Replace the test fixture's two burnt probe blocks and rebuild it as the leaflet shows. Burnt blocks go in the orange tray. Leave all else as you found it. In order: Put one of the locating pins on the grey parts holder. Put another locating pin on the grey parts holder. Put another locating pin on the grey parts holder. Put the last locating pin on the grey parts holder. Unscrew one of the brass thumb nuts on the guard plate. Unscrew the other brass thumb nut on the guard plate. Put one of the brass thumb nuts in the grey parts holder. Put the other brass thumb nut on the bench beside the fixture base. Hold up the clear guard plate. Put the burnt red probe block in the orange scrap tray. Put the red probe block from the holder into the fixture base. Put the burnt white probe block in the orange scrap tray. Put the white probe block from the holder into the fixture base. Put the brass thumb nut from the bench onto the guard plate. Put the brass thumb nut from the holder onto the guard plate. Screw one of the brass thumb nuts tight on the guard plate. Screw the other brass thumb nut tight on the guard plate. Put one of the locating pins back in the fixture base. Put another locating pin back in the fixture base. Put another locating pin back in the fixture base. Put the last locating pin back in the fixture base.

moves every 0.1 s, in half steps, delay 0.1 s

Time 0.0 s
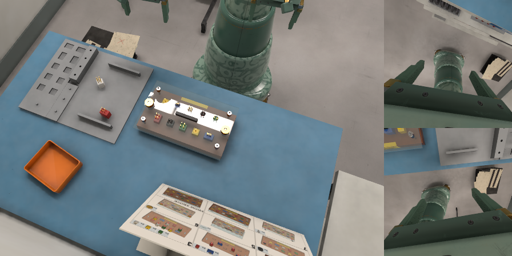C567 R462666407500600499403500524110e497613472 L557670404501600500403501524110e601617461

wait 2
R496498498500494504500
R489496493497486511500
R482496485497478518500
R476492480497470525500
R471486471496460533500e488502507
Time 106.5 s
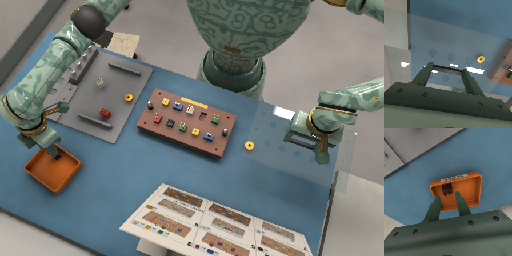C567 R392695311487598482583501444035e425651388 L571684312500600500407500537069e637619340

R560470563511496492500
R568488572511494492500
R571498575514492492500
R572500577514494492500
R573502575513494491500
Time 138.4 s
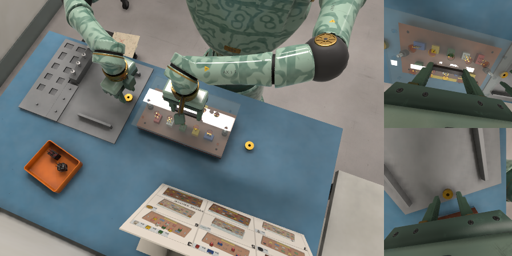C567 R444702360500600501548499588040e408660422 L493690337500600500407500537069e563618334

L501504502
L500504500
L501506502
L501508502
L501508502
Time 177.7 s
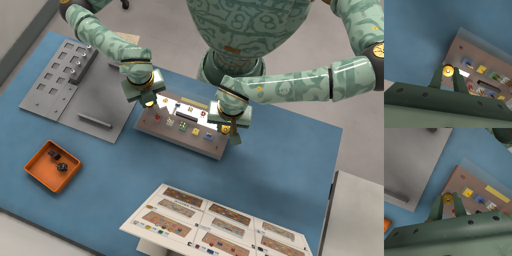C567 R463696349500600501598500517024e414650401 L521696326500600499407500536024e590619327

R501498502501608502500e496482501 L497498502500610500500
R501498502501610502500 L497498502500610500500
R501498502501610502500 L497498502500612500500
R501498502501610502500 L497498502498612501500
R501498502501610502500 L495498503500612503500
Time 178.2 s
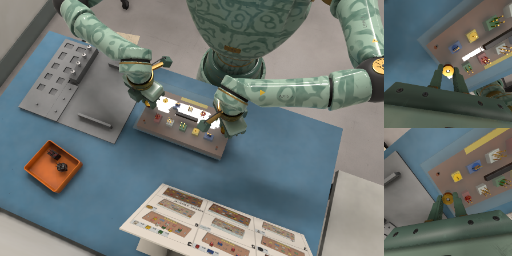C567 R463696349500600500565500424024e413644401 L522696326500600500484500599024e592628326

R501498502501610502500 L495498503501612502500
R501498502501610502500 L495498503500612500500
R501498502503608500500 L495498503500612503500
R501498502503610500500 L495498503501612502500
R501498502503610500500 L496498505501612502500
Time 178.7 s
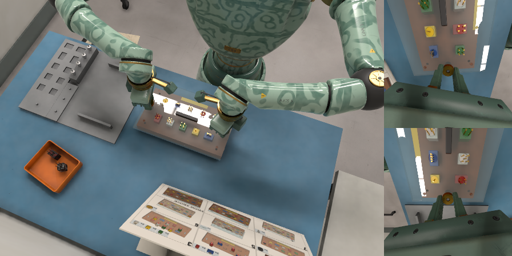C567 R463696349500600500476500403024e412638401 L522696326500600500571500571024e593635326

R501498502500610500500 L496498505500612503500
R501498502500610500500 L496496505500612503500
R501498502500608500500 L496496505501612502500
R501498502501610502500 L496496505500612500500
R501498502501612502500 L496496505500612503500e497538507
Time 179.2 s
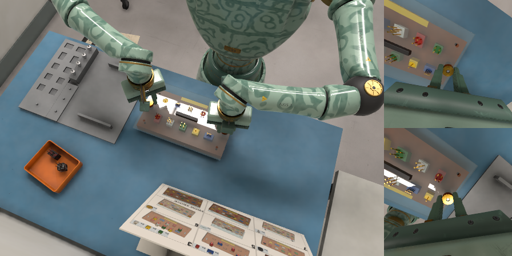C567 R463696349500600500404500471024e412632400 L522696326500600500597500475024e593643327

R501498502500612500500 L496496505500612503500
R501498502500614500500 L496496505500614500500
R501498502500616500500 L496496505500618500500
R501496502500614500500 L496498505501618502500
R501496502500610500500 L497498507501614502500e494540512
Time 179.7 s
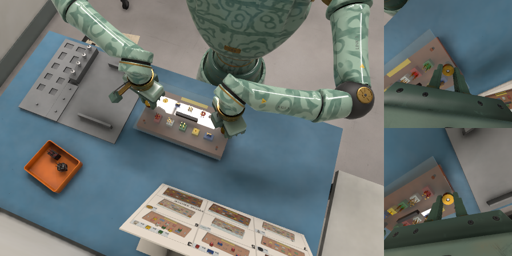C567 R463696349500600501427499569024e413626399 L521696326500600499528499404026e592652328

R501496502500606500500 L499498506500606500500
R501498502500568500500 L500498503500570500500
L500498503
R500498500500504503500
hold
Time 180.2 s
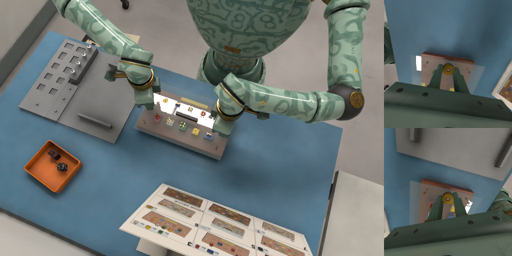C567 R463696349501600501489499599025e414621399 L521696326500600500458500409026e591658330

hold
R501498502500498500514 L500498503500502500514
R501498502500498500510
hold
hold
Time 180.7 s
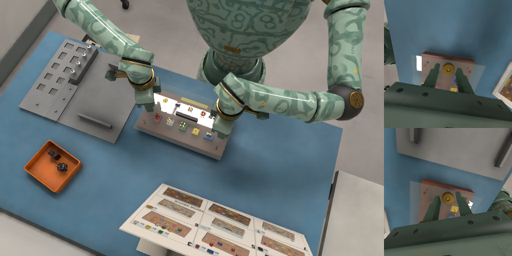C567 R463696349500600500489500599034e414621398 L521696326500600500457500410040e591658330

R498494501 L500496500
R497476502 L501476502
R491458504500498500500 L503450500
R464458518500494500500 L507424500500498500500
R431470534500488500500 L515412497500494500500
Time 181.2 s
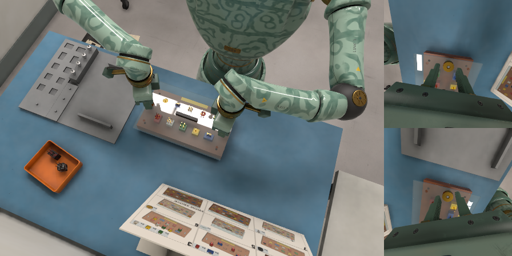C567 R462691349500600500488500599034e414618400 L521690326500600500457499410040e591653329

R413484543502486499500 L539426489500482500500
R408494543502486499500 L565452481502472499500
R410500542501486502500 L579478476502466499500
R408500543501484502500 L581494476500464500500
R406500545501484502500 L583500478502464499500
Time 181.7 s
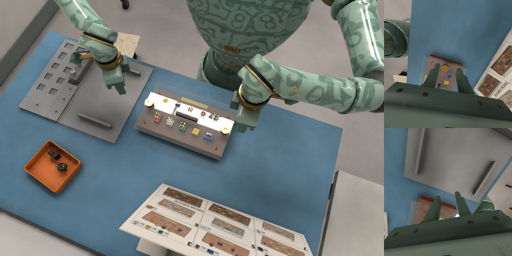C567 R438687361500600500475500597034e403622426 L536674322499600499479499402040e608638327

R406500545501484502500 L581500476502464499500
R408500543501484502500 L581500476502464499500
R408500543501486502500 L581500476502464499500
R408502543501486502500 L580498478499464498500
R410504542501486502500 L580498478499464498500
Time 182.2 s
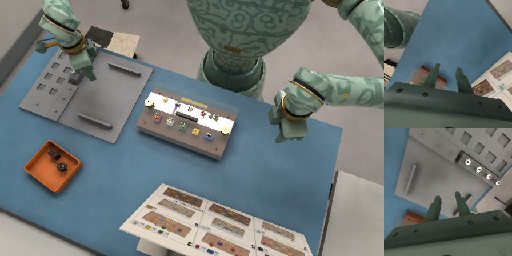C567 R415687372501600501462500593034e401627443 L556674316499600500509500400040e624637332

R423514537500488500500 L579500476502466499500
R442524529500490500500 L579502476502466499500
R467530516 L571502479499468498500
R489528505500498503500 L559506483499474498500
R497516500 L536514489502484499500
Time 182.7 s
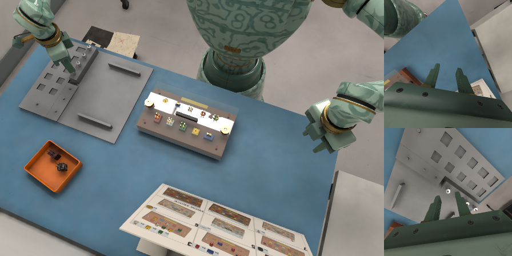C567 R398692380501600501453500588034e401631452 L577675309500600500541500409040e640636341

R500504500 L517520496
L504512499
hold
hold
hold
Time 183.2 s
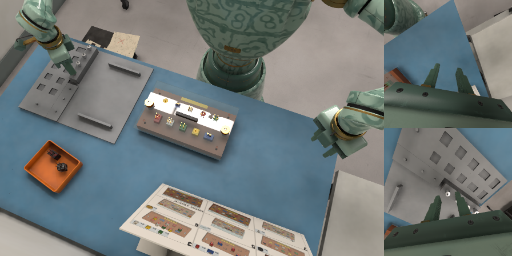C567 R397694380500600500453500588034e401631452 L582678308500600501547501412040e643637343

hold
R498514501500500500491
R497528500
R499530498
R500522500
R501512502 L501500502
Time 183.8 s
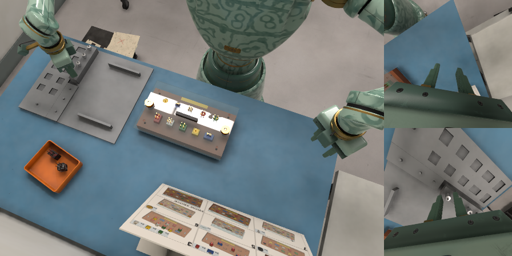C567 R397699380500600501453499588025e401632451 L582678308500600501547500412040e642637343

hold
hold
hold
R501498502500500500475
hold
hold
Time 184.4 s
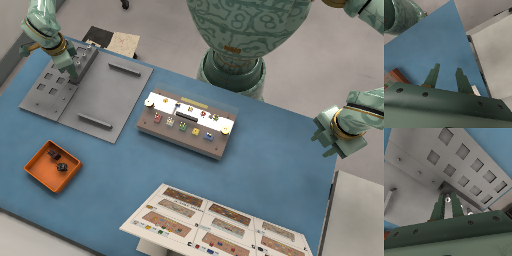C567 R397700380500600501453499588013e401632451 L582678308500600501547500412040e643637343

hold
R500490500
R500472500
R500454500
R503440500
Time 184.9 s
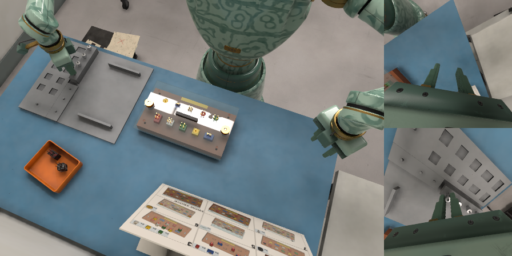C567 R397696380500600500453500588012e401632452 L582678308500600501547500412040e643637343

R518434494502498499500
R547436486502492499500
R575452478500488500500
R593476473500486500500
R601494470500484500500e497478451
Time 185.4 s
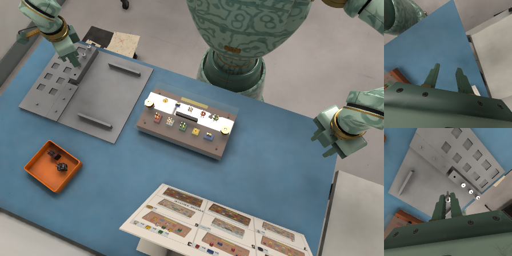C567 R409681376499600500447500585012e401629449 L582678308500600501547500412040e643637343

R601500470500484497500e501474443
R604500470499484498500
R604500470499484498500
R604500470499482498500
R604500470499482498500
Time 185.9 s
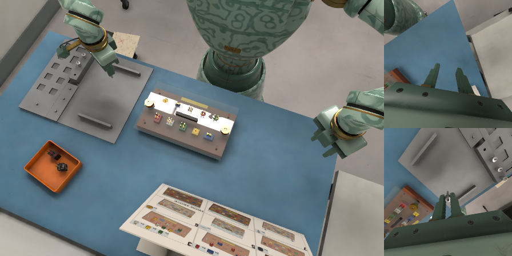C567 R436681368499600500435499576012e402623433 L582678308500600501547500412040e643637343

R602500471499484498500
R601500470499484498500
R604500470499484498500
R604500470500484497500
R604498470500484497500
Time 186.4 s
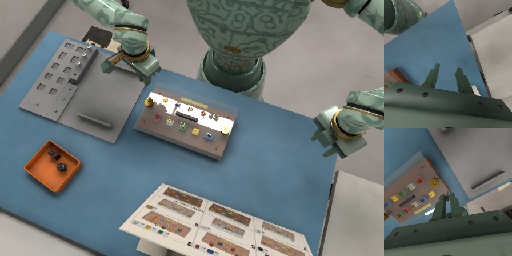C567 R464681359499600500424499565012e409618409 L582678308500600501547500412040e643637343

R603498468499484498500
R604500470497484500500
R604500470499484498500
R606500469499482498500
R606500469499482498500
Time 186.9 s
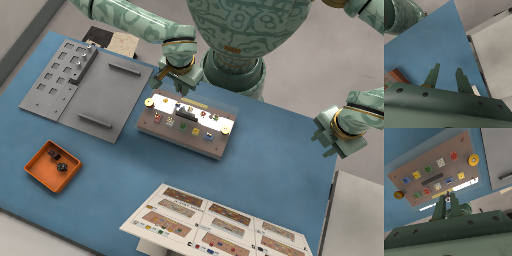C567 R495681349499600500414499551012e432614382 L582678308500600501547500412040e643637343

R604500470499484498500
R601500470498484497500
R595502471498484497500
R583510475497488500500
R559518483497492500500
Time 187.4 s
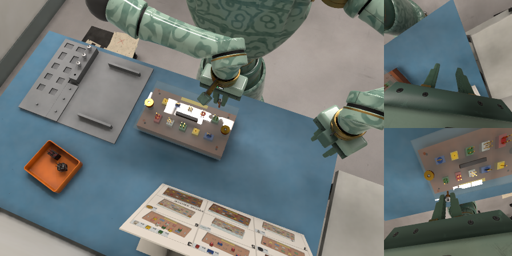C567 R518681342499600500408499539012e451614371 L582678308500600501547500412040e643637343

R530526491499494498500e527530486
R509522496
hold
R501502502
hold
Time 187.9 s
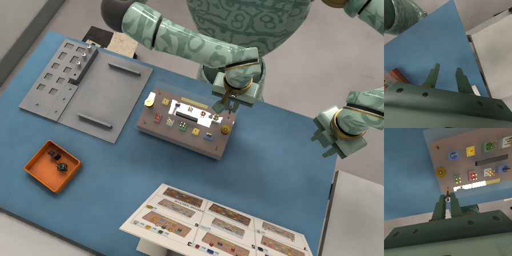C567 R524686340500600499407500536012e458619367 L582678308500600501547500412040e643637343

hold
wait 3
R498506501501500502500
R498512501502500503500
R500514500
R501512502
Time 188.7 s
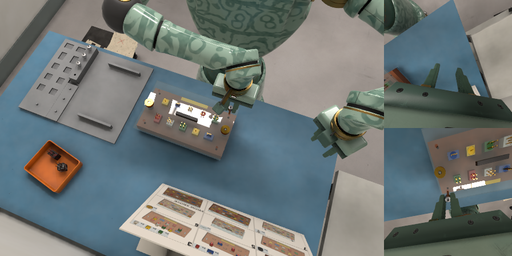C567 R524688340499600500407499536012e459620367 L582678308500600501547500412040e643637343

R500514503
R500514503
R500516500
R500516500
R498518501
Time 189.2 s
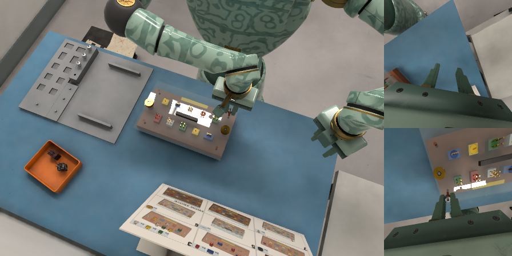C567 R524692340499600501407499536012e459623366 L582678308500600501547500412040e643637343

R498522501
R498522501
R498524501
R498520501
hold
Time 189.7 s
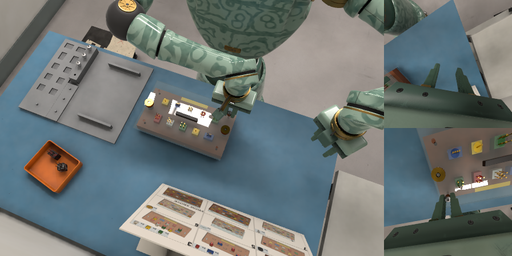C567 R524697340499600500407499536012e459626366 L582678308500600501547500412040e643637343

R498504501
R498500501
hold
R498498501
hold
hold
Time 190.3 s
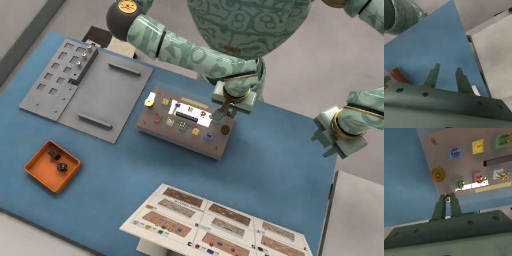C567 R524697340499600500407499536012e459626366 L582678308500600501547501412040e643637343

R498498501500500500515
R498498501500500500514
hold
hold
R501486502
R497464502
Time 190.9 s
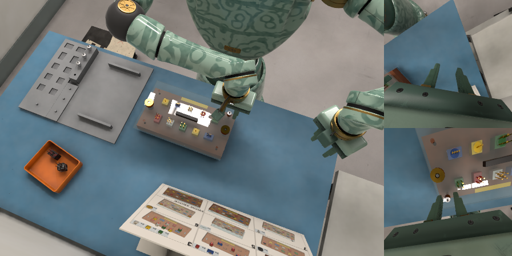C567 R524697340499600500407499536026e459626366 L582678308500600501547500412040e643637343

R475454510500504500500
R443458523501510502500
R417472532500514500500
R403488537500516500500e405490543
R400498539501516502500
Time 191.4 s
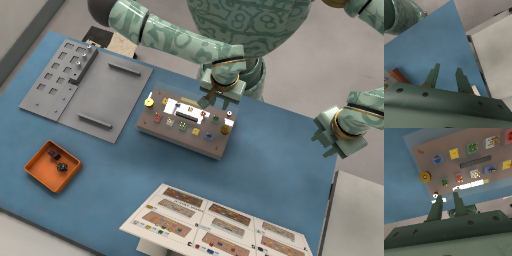C567 R513687344499600500409499542026e448617371 L582678308500600501547501412040e643637343

R402500538501516502500
R402500538501516502500
R400500539500516500500
R400500539500516500500
R402500538503516500500
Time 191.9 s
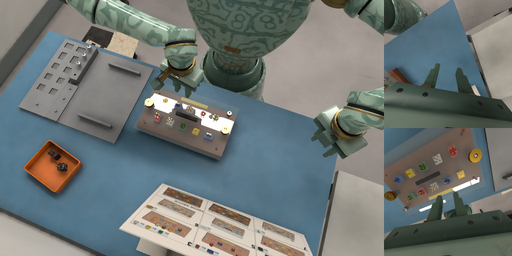C567 R484687356499600499417500556026e420617392 L582678308500600501547501412040e643637343

R402500538503516500500
R400500539501516502500
R401500541501518502500
R400500539501518502500
R400502539501516502500
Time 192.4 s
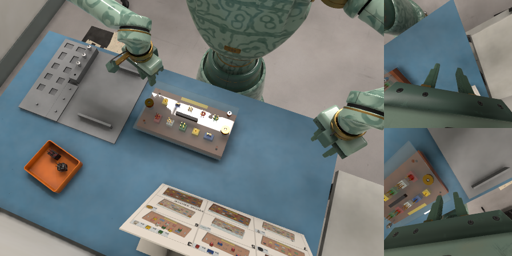C567 R460687365500600500426500567026e407619413 L582678308500600501547501412040e643637343

R402502538501516502500
R402500538500516503500
R400500539500516503500
R400500539501516502500
R399500538501516502500
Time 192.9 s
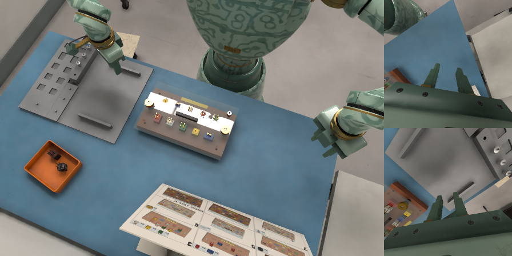C567 R433687376500600500437500578026e401626441 L582678308500600501547501412040e643637343

R399500538501516502500
R400500539501516502500
R409508538501516502500
R424522532501514502500
R448530520501508502500
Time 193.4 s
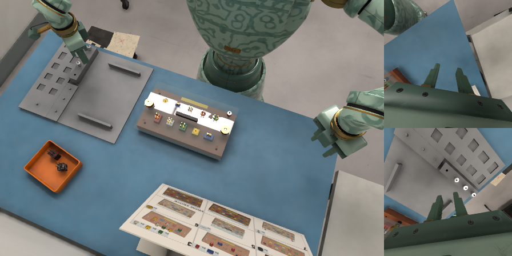C567 R405688387500600500450500587026e403633460 L582678308500600501547500412040e643637343

R474530509
R492522503
hold
R501502502
hold
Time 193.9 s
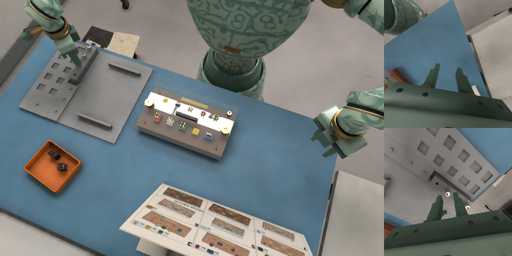C567 R400694389500600501452499588026e403634461 L582678308500600501547500412040e643637343

hold
hold
R500514500
R500530500
R499530498
R500522500
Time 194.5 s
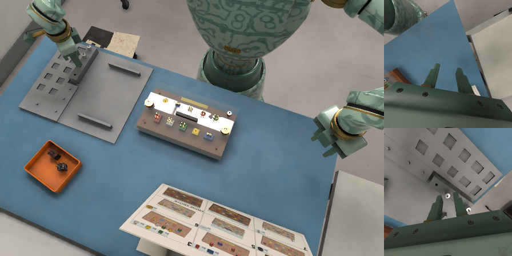C567 R400697389500600501452499588026e403634460 L582678308500600501547500412040e643637343

R501512502
hold
hold
hold
R500498500500502500474
hold
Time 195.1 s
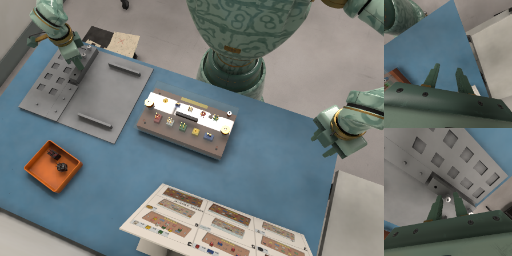C567 R400700389500600501453499588020e403634460 L582678308500600501547500412040e643637343

hold
hold
R500490503
R498472501
R500452500
